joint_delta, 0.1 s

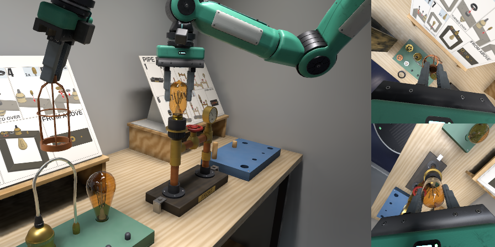R joints 35 -1 -66 93 33 -107 92, 433 116 299, 0 0 -100, 34 94 0, 44. L joints 62 77 -95 131 44 -80 -62, 407 407 359, 20 28 -94, 81 -58 0, 17. Torso joints 939. Base. Camera -176 481 427, 81 -52 -27, -53 -85 5

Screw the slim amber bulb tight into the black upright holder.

R447478556504430475724497 L500500500500500500500483 B500500500
